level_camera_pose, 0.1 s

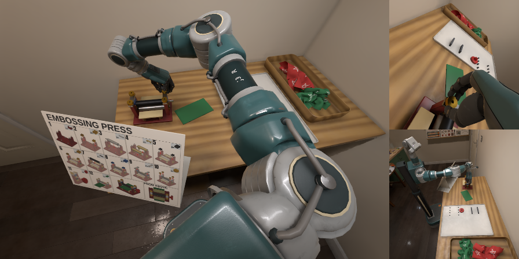R -142 462 505, 0 100 0, 99 0 14, 16, tips 17 31 124, 24 62 125, 6 63 125, -10 43 56, -22 42 51. Base. Head -36 58. Camera 1380, 0 85 53, 100 0 0
R465616376500600500599500514016t500500500i500500500m500500500r500500500l500500500 B500500500 E500500

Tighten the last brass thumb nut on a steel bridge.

R465616376500600499600500493001t507528488i497484494m499487494l501499501
